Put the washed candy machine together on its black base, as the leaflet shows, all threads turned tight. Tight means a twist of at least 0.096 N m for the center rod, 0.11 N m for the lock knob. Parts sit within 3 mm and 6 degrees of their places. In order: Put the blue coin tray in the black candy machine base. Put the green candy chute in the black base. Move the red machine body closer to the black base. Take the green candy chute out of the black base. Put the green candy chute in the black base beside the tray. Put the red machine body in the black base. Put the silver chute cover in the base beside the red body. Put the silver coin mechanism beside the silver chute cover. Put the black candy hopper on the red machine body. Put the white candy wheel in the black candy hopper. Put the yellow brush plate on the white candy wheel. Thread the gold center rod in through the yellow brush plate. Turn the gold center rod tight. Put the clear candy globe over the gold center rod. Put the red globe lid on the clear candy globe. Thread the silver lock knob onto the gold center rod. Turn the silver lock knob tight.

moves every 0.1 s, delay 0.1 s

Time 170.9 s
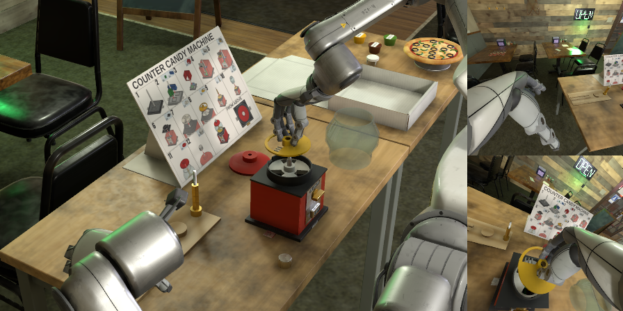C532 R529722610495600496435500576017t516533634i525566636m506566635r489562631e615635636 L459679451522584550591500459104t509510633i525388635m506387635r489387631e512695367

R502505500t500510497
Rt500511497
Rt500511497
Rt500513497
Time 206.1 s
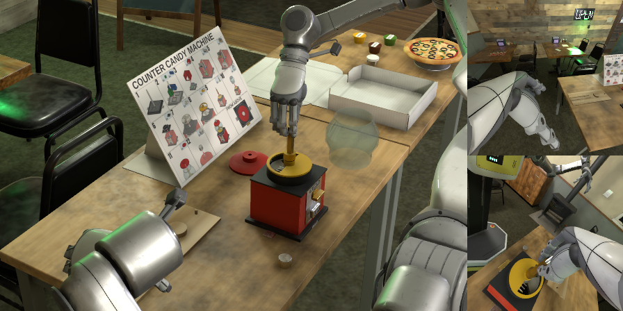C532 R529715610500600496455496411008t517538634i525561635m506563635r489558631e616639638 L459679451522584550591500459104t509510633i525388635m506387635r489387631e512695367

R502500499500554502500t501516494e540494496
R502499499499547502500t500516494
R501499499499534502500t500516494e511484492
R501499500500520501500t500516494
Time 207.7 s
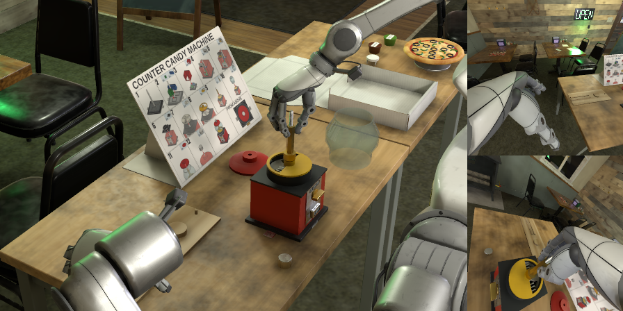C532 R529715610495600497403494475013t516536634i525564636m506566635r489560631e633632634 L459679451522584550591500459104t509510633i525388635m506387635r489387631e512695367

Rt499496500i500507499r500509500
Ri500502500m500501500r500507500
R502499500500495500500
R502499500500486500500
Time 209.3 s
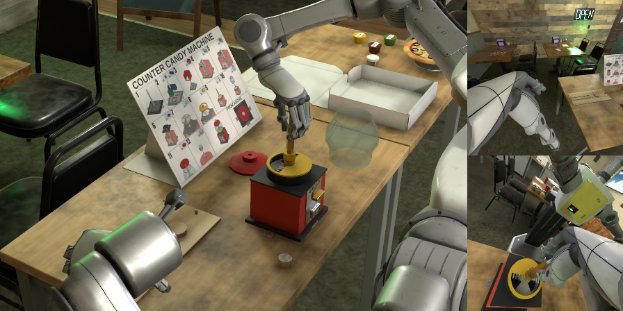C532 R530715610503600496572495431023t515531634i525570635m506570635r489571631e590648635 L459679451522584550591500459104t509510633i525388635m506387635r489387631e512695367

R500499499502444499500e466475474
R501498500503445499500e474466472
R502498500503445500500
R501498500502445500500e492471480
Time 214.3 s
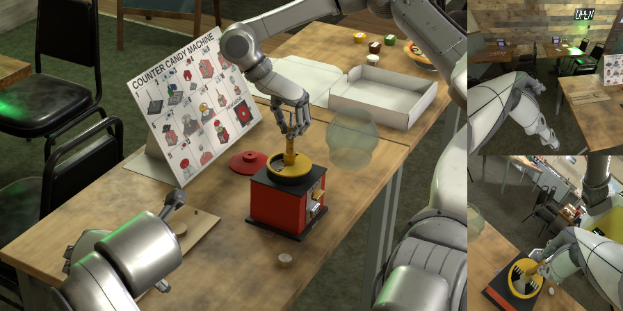C532 R529715610505600500589495454007t516537634i526561636m507561635r489555631e580639626 L459679451522584550591500459104t509510633i525388635m506387635r489387631e512695367

R503500501499555501500t501519493m499496498e536505517
R503500501499556501500t501519493i498489496
R503500501499556501500t501519493
R503500501499555501500t501519493e553497512
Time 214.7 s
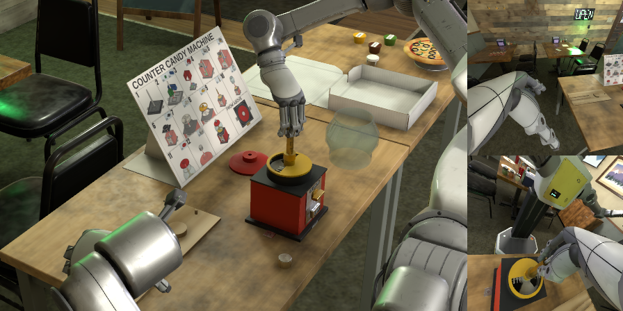C532 R529715610503600497528496404007t516538634i526560635m506561635r489555631e595641634 L459679451522584550591500459104t509510633i525388635m506387635r489387631e512696367

R503500500499556501500t501519493
R503500500499556502500t501518494
R503500500499555502500t501518494e554499502
R503500500499555502500t501518494e548499499
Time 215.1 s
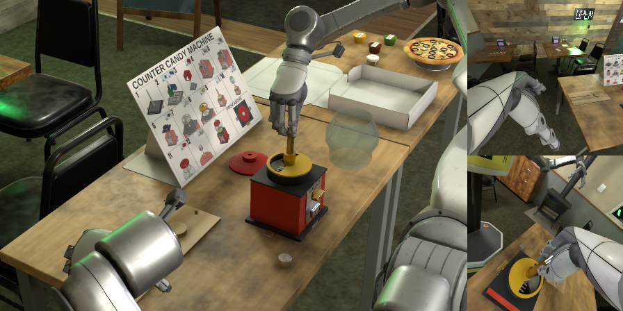C532 R529716610500600496448496414006t517538634i526560635m506561635r489555631e617639637 L459679451522584550591500459104t509510633i525388635m506387635r489387631e512696367

R503499500499552501500t501518494
R502499499499541502500t501517494i497489496e520486492
R501499499500527502500t500517494e508489494
R501499499500514501500t500517494
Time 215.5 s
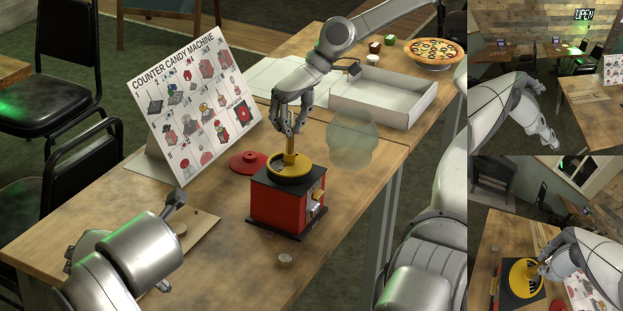C532 R530716610496600497407495465006t517539634i526561636m506562635r489555631e632635635 L459679451522584550591500459104t509510633i525388635m506387635r489387631e512695367

Rt500517494
R501499500t500517494
Rt500517494
Rt500513496i498491497m500496499
Rt500504499i499497499m500499500
Rt500499500i500501500m500501500
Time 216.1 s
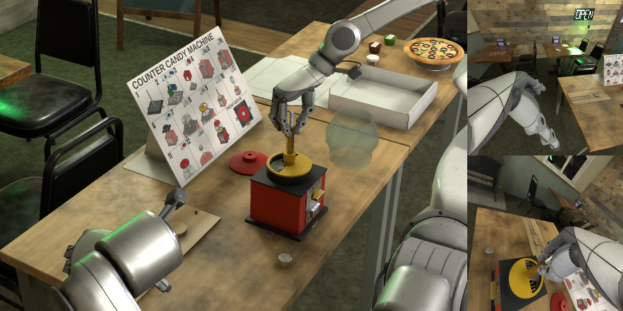C532 R529715610495600497404495472008t516538634i526561636m506562635r489555631e633633634 L459679451522584550591500459104t509510633i525388635m506387635r489387631e512695367

Rr500501500
Ri500501500m500501500r500502500
Rt500500499i500501500m500502500
Rt500498500i500503500m500504500r500504500
Rt499493500i500509499m500508500r500509500
Rt499493500i500509499m501508500
Rt499496500i499505499m501504500r500509500
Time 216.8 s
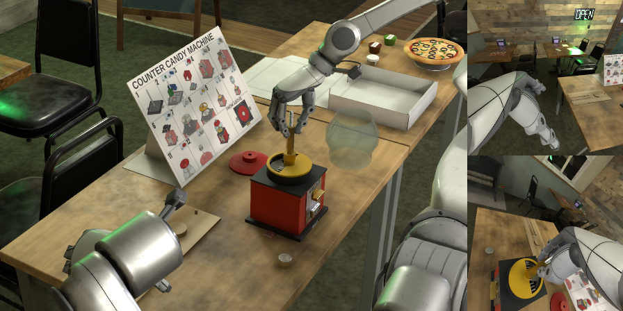C532 R529715610495600497404495472016t516534634i526566636m506567635r489560631e633633634 L459679451522584550591500459104t509510633i525388635m506387635r489387631e512695367

R502499500500499500500i499501500r500507500
R502499500500491500500t500501500i499499500
R501500500500481500500
R501501501500466500500
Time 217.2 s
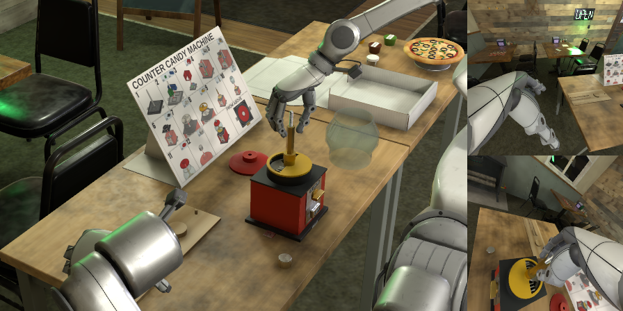C532 R530715610496600497406495467024t515530634i525571635m507571635r489570631e633634635 L459679451522584550591500459104t509510633i525388635m506387635r489387631e512695367

R501501501500453500500
R500500501499447500500
R500499500499446500500
R500499499500445500500
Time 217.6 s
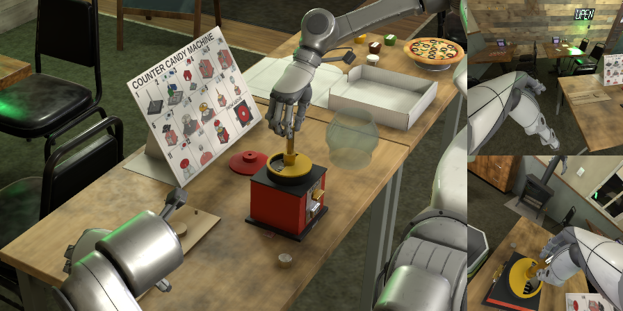C532 R530716610498600495443495418024t515531634i525571635m507571635r489571631e624644640 L459679451522584550591500459104t509510633i525388635m506387635r489387631e512695367

R500500499501445499500e440506495
R500500499501445499500
R500500499501445499500
R501500499502445499500e446499483
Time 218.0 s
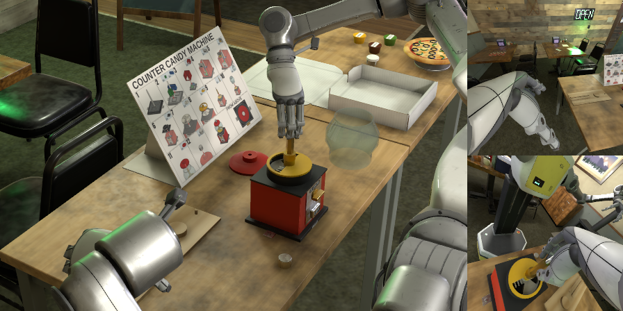C532 R529715610501600495521495402023t515531634i525571635m507571635r489571631e602648638 L459679451522584550591500459104t509510633i525388635m506387635r489387631e512695367

R501499499502445498500
R501498499502444498500
R501499499502445499500e466481477
R501499500502445500500e472468473
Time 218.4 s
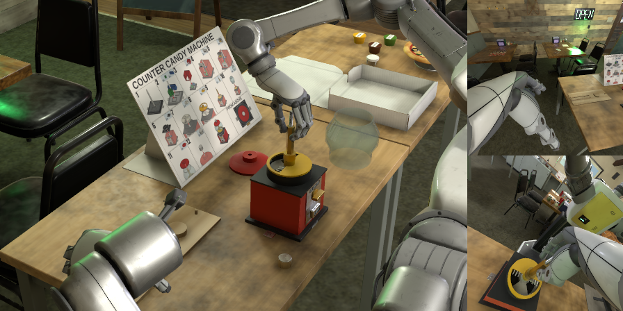C532 R529716610504600497586495449023t515531634i525571635m507571635r489571631e584647632 L459679451522584550591500459104t509510633i525388635m506387635r489387631e512695367

R502498500502445500500e479469475
R502498500503445500500e488468477
R502499501503445500500e496470481
R502498501502444500500
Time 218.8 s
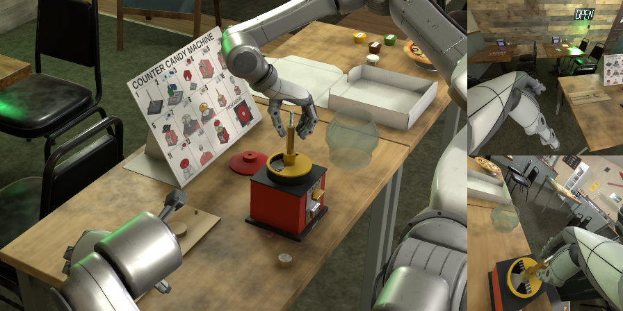C532 R529716610504600502596496528023t515531634i525571635m507571635r489571631e577634622 L459679451522584550591500459104t509510633i525388635m506387635r489387631e512695367

R502498501501445500500
R502498501501445501500e521483501
R502499501501445501500
R502498500501445501500e537495514
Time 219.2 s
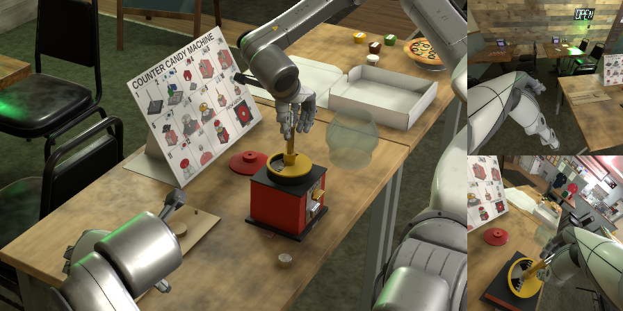C532 R530716610501600504545496589023t515531634i525571635m507571635r489571631e583626621 L459679451522584550591500459104t509510633i525388635m506387635r489387631e512695367

R501498500501445501500
R502499501501445501500
R502499501500448501500e557506517
R502498500500459502500
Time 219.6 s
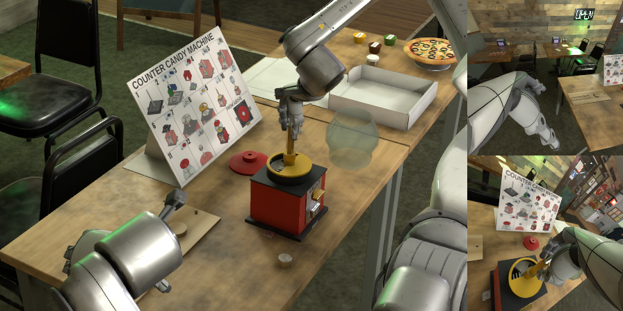C532 R529716610498600504466495594023t515531634i525571635m507571635r489571631e602625628 L459679451522584550591500459104t509510633i525388635m506387635r489387631e512695367

R502498500500472502500
R501499500500486501500
R500499501500495501500
hold
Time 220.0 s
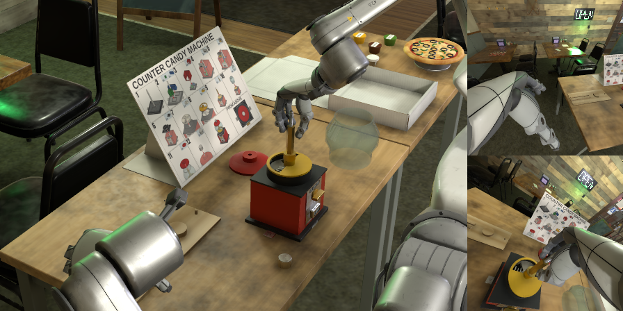C532 R530716610496600503429495570023t515531634i525571635m507571635r489571631e617628632 L459679451522584550591500459104t509510633i525388635m506387635r489387631e512695367

R502499500499500501500
hold
Rt500501500m500499500r500498500
Rt501504500i500496500m500496500r500495500
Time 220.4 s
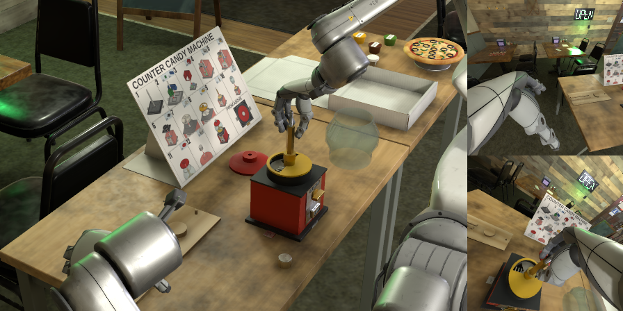C532 R530715610495600502428495569023t515531634i525571635m507571635r489571631e618628632 L459679451522584550591500459104t509510633i525388635m506387635r489387631e512695367

Rm500496500
Rt501504500m500495500r500495500
Rt500503500i500496500m500495500r500495500
Rt500503500m500495500r500495500
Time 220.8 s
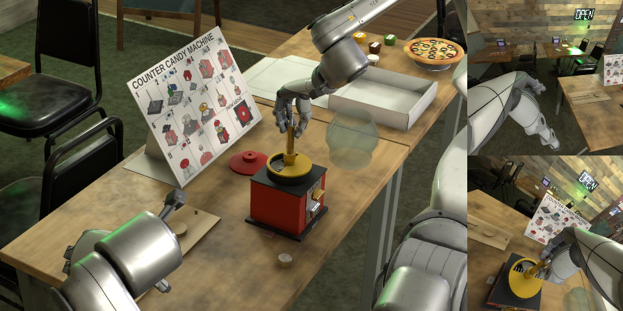C532 R529715610495600502428495569016t516535634i525567635m507566635r489566631e618628632 L459679451522584550591500459104t509510633i525388635m506387635r489387631e512695367

Rt500503500i500496500m500495500r500495500
Rt500499500i499500500m499500500
Rt501509497i499495498m500498498
Rt502520493i498490496m500496497
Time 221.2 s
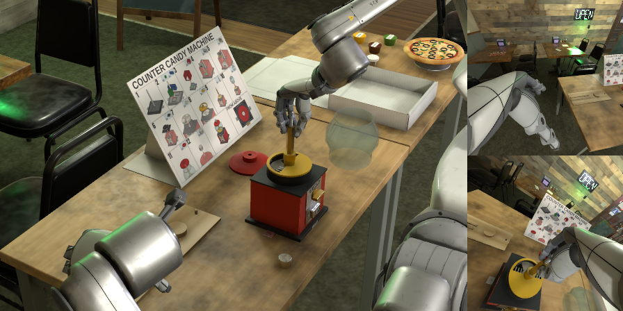C532 R529715610495600502428495569012t516536634i525565635m506563635r489560631e618628632 L459679451522584550591500459104t509510633i525388635m506387635r489387631e512695367

R501500500500502500500t502523491i498487495m500494497
R501499500500510500500t501517494i499490497m500496499
R501499501500520500500t501517494
R500500501500536500500t501516494i499489496e456490488
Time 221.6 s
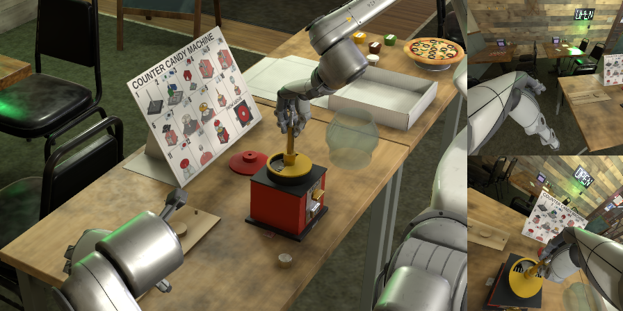C532 R530715610495600503439495579008t517539633i525564635m507561635r489559631e613627631 L459679451522584550591500459104t509510633i525388635m506387635r489387631e512695367

R500500500500550500500t501520493i498488496m500495498
R500500500500556500500t502523491i497487495
R500500501500557499500t502525489i497486494m499495497e445503482
R501500501500558499500t502525489
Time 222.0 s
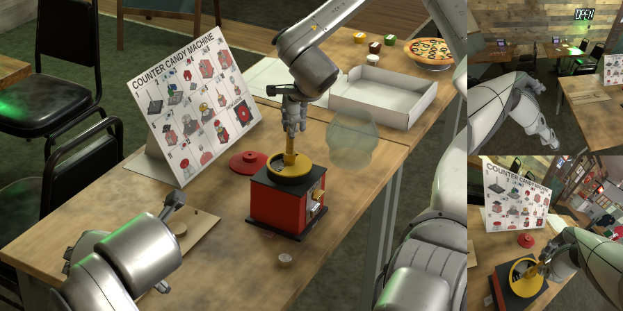C532 R529716610498600504513496599007t517539634i525564635m506560634r489559631e590625624 L458679451522584550591500459104t509510633i525388635m506387635r489387631e512695367

R501500502501558499500t502525489m500495498
R502500502500558499500t502525490e470516493
R502500502500558500500t502525490m500496499
R503500502500558500500t502525489
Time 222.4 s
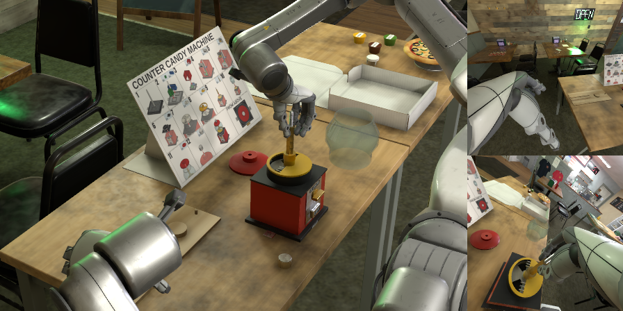C532 R529716610502600505577495564007t517539633i525564635m507560634r489559631e579629621 L458679451522584550591500459104t509510633i525388635m506387635r489387631e512695367

R503500502499558500500t502525490
R503500502499558500500t502525489e502518511
R504500502499558500500t501525490
R504500501499558500500t501525490
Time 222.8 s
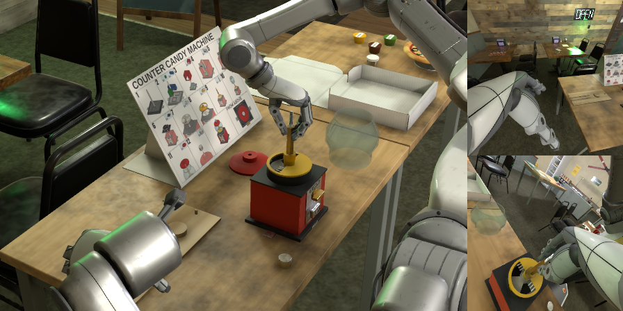C532 R529716610505600501599495484007t517539633i525563635m506560634r489559631e577637624 L458679451522584550591500459104t509510633i525388635m506387635r489387631e512695367

R504500501499558500500t501525489e527511518
R504500501499558500500t501525489e535506518
R504500501499558501500t501525489e543503518
R505500501499558501500t501526489
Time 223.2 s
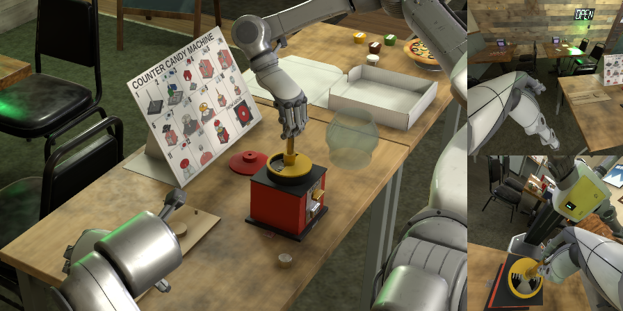C532 R529716610504600498552496415007t517538633i525563634m506559634r489559631e588641631 L459679451522584550591500459104t509510633i525388635m506387635r489387631e512695367

R505499500499555501500t501525490
R505499500499544501500t501525490i498487495
R505499500498530501500t501525490
R505499499498515501500t503526489m500495497
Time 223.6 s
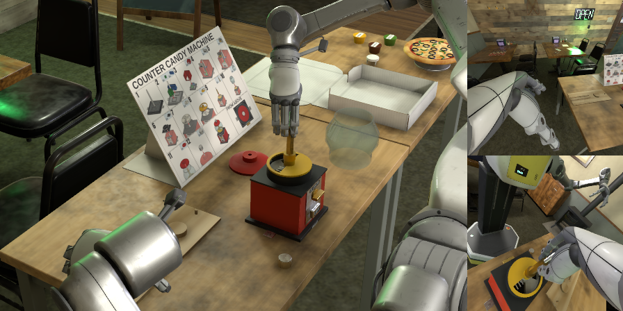C532 R529716610501600496485496401007t517538633i525563634m506560635r489559631e608640637 L459679451522584550591500459104t509510633i525388635m506387635r489387631e512696367

R504499498499506500500t503526489m500493496
Rt503526489i498486495m500490495r500498500
Rt503526489m500490496
Rt502520493i498490497m500493497
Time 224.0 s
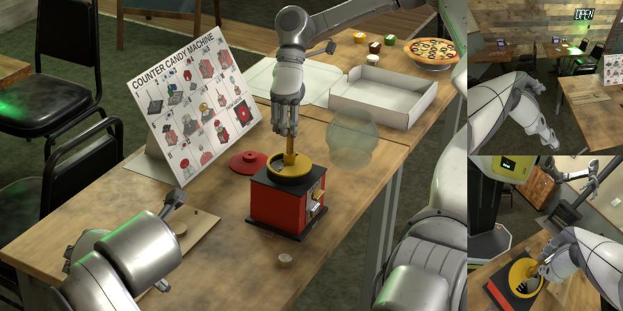C532 R529716610501600495476495403007t517539633i525562634m506561635r489559631e613640638 L458679451522584550591500459104t509510633i525388635m506387635r489387631e512695367

Rt501507498i499497499m500498499r500501500
Rt500499500i499501500m500501500r500502500
R503498499r500503500
Ri500502500m500501500
R502498500t500500499m500501499r500502500
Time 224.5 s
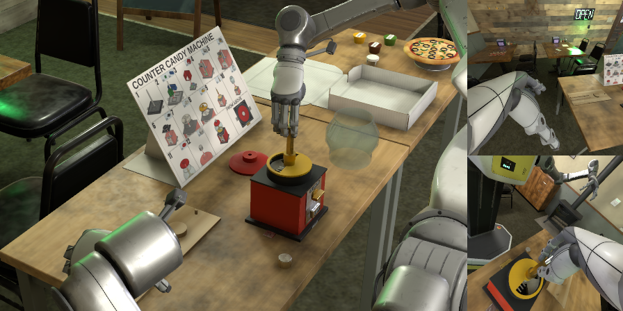C532 R530715610501600495476495403011t516536634i525563635m505563635r489560631e613640638 L459679451522584550591500459104t509510633i525388635m506387635r489387631e512695367

R501498500t500498499i500504499m500503499r500504500
R501498500t499494499i500508500m500508499r500509500
R501498500t498489500i500511500m501512500r500512500
R501498500t498489501i500513501m501512501r500514500
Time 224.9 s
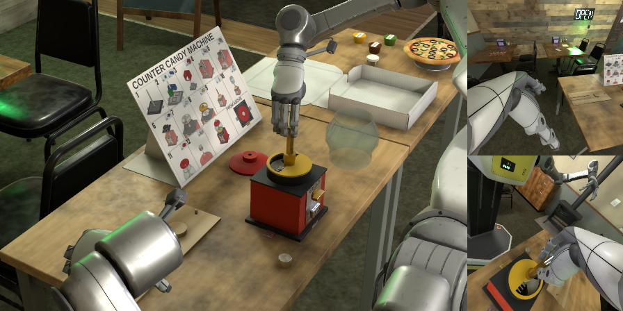C532 R530715610501600495476495403020t516532633i525569634m505569634r489567631e613640638 L459679451522584550591500459104t509510633i525388635m506387635r489387631e512695367

R501497500t498489501i500513501m501511501r500514500
R501495500t498490501i500512501m500510501r500512500
R502491500t498489500i500512500m500511500r500512500
R502481500500499500500t498489500i500511500m500511500r500512500
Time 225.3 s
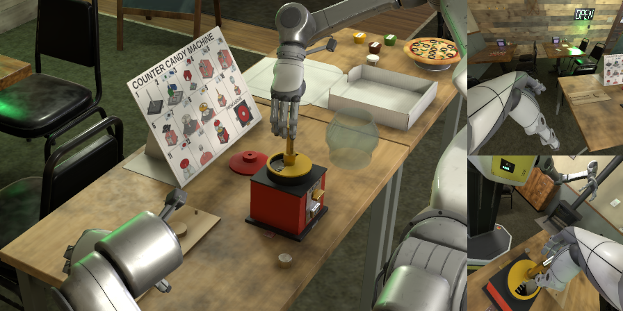C532 R529713610501600495476495403049t513519634i525585636m506583636r489583631e613640637 L459679451522584550591500459104t509510633i525388635m506387635r489387631e512695367

R502472501500498500500t498489500i500511500m500511500r500512500e500488495
R504470504500494500500t498489500i500511500m500511500r500511500e497487494
R507476507500487500500t498489500i500511500m500511500r500511500
R510488513501479499500t498489499i500509500m500511499r500511500
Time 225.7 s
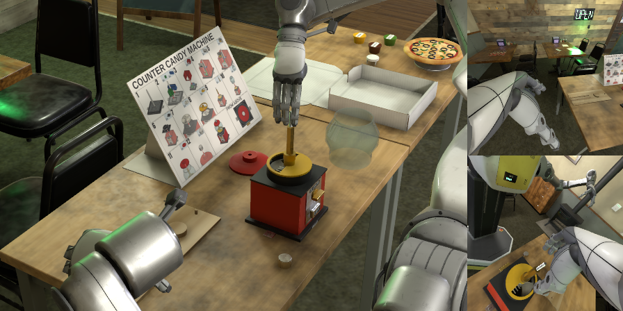C532 R530702611501600495482495402077t511505634i525599636m506597636r489598632e614635636 L459679451522584550591500459104t509510633i525388635m506387635r489387631e512695367

R513499518501472499500t498489499i499508500m500511499r500510500
R515506520501467499500t498489499i500511498m500511500r500510499
R516509520501465498500t499489497i500512496m500511498r500511497
R516510520502464498500t499490495i500512494m500511496r500511495
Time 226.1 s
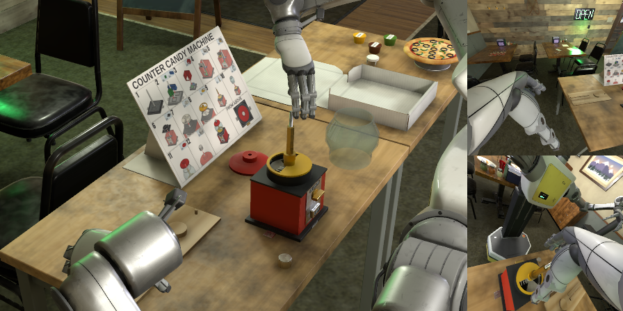C532 R536702619503600496525496403104t509490633i525612635m506612635r489612631e608636635 L459679451522584550591500459104t509510633i525388635m506387635r489387631e512695367

R517511521502464498500t499492495i500508495m500509495r500509495e478503496
R517511522502464498500i500504498m500505497r500505497e482501496
R517510521502463499500e486499496
R518511521502463499500
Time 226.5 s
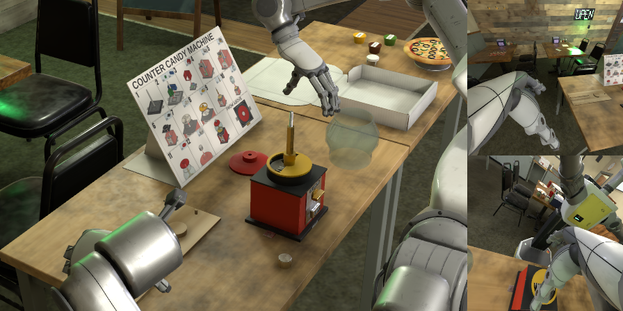C532 R542707628505600500570497429104t508481629i525622629m506622630r489622626e601638634 L459679451522584550591500459104t509510633i525388635m506387635r489387631e512695367

R518511522503463499500t500500499i500499500
R518510522503463499500
R518510522502462499500
R518511522502462500500e510494500
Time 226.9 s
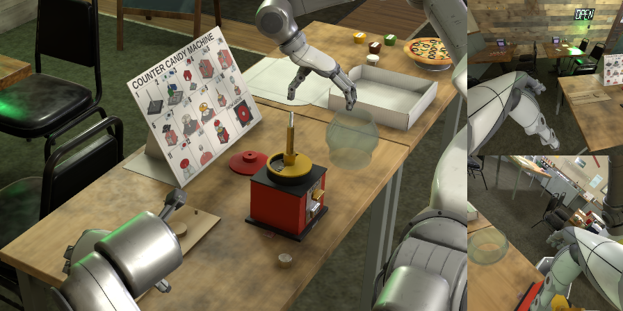C532 R549711637503600505597498477104t508481628i525621630m506622630r489622626e601637634 L459679451522584550591500459104t509510633i525388635m506387635r489387631e512695367

R518511523502463500500e516493500
R519510522502463500500e521495502
R519510522502463501500e527497503
R518510523502462501500
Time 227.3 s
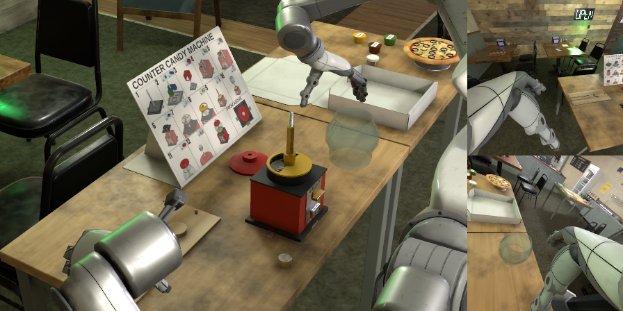C532 R556716647499600507595499531104t508482628i525621630m506622630r489622626e609634634 L459679451522584550591500459104t509510633i525388635m506387635r489387631e512695367

R519511523502462501500
R518510522502463501500
R518510522501464501500
R518510522501464501500
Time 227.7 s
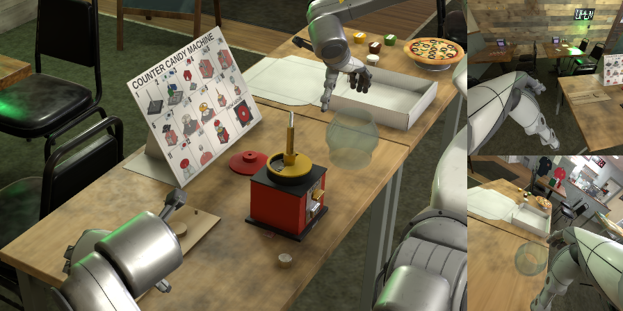C532 R563720657494600507564499576104t508481628i525621630m506622630r489622626e626635636 L459679451522584550591500459104t509510633i525388635m506387635r489387631e512695367

R518510522501464502500
R518510522501464502500
R518510522500465502500
R516509520500468502500
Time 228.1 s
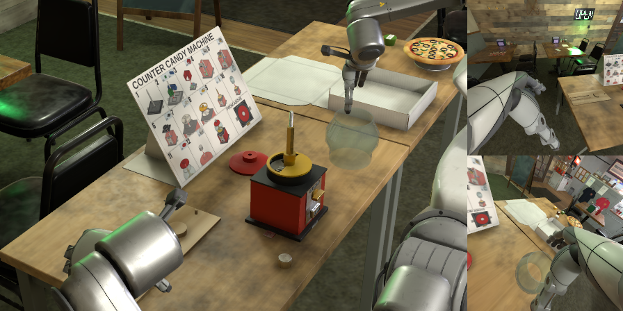C532 R570725666490599502517500599104t508481628i525621630m506622630r489622626e649640635 L459679451522584550591500459104t509510633i525388635m506387635r489387631e512695367

R514508517500472502500
R510505512501480502500
R507503508501488502500
R504501503500494501500
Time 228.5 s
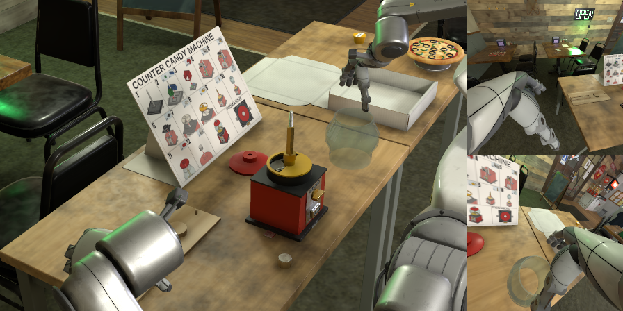C532 R574728673488599498481500598104t508481628i525621630m506622630r489622626e664647631 L459679451522584550591500459104t509510633i525388635m506387635r489387631e512695367

hold
hold
hold
R501503500
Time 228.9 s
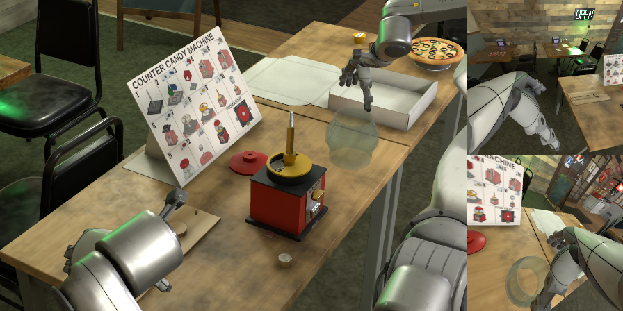C532 R575728673488599497478500598104t508482628i525621630m506622630r489622626e667647630 L459679451522584550591500459104t509510633i525388635m506387635r489387631e512695367

R500507500
R500513500
R500518500
R500521500
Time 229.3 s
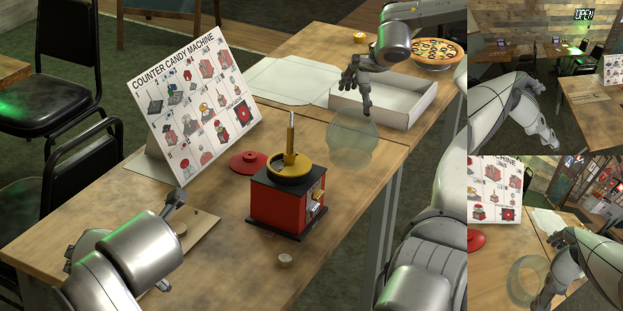C532 R575732673488599497478500598104t508481628i525621630m506622630r489622626e665647631 L459679451522584550591500459104t509510633i525388635m506387635r489387631e512695367

R500522500501499500500
R501519499
R501515499
R501510500
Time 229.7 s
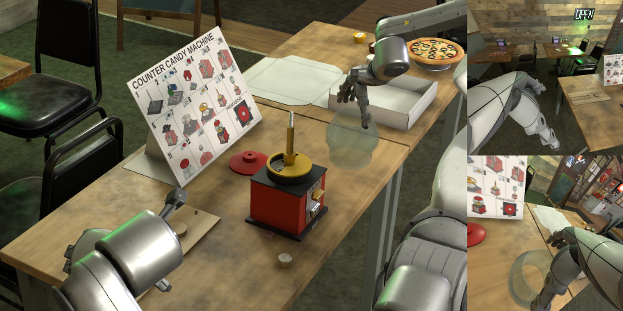C532 R574741673488599498477500597104t508482628i525621630m506622630r489622626e661648633 L459679451522584550591500459104t509510633i525388635m506387635r489387631e512695367

R501506500
hold
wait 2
Rt500503502i500497502m500497502r500497502
Rt501507504i500493504m500493504r500494504
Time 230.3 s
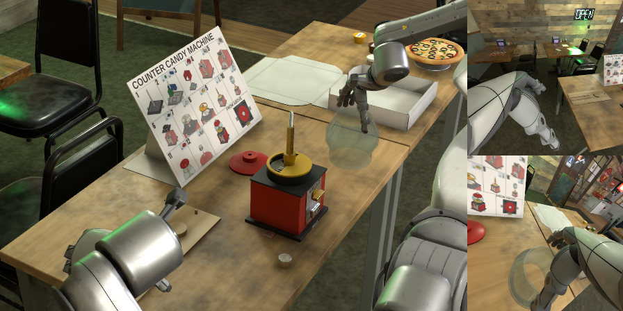C532 R574744673488599498477500597104t508482628i525621630m506622630r489622626e659648634 L459679451522584550591500459104t509510633i525388635m506387635r489387631e512695367

Rt501510505i500490505m500490505r500491505
Rt501511504i500489504m500489503r500489504
Rt501510502i500489502m500489501r500489502
Rt501505501i500496501m500498500r500493500
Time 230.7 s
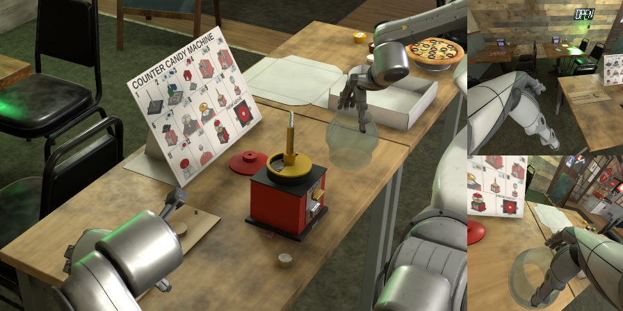C532 R574744673488599498477500597104t509491633i525611635m506612635r489613631e659648634 L459679451522584550591500459104t509510633i525388635m506387635r489387631e512695367

Rt499507502i500500501m500497501
Rt500520504i499494503m500494501
Rt500533503i499485503m500489500
Rt500531503
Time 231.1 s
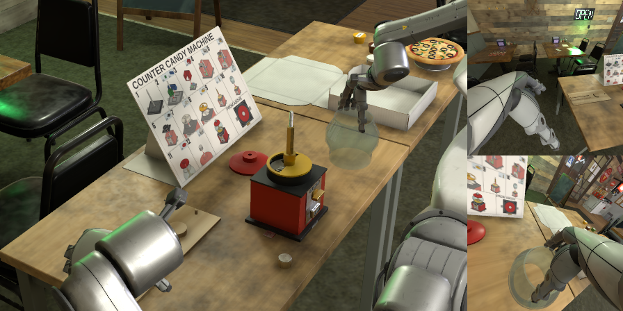C532 R574744673488599498477500597098t509495634i525608636m506609635r489607631e659648634 L459679451522584550591500459104t509510633i525388635m506387635r489387631e512695367

R501499500t500532502i499483503m500487500r500493501
R501497500t500531502
R501492500t500531502
R501484499t500531502
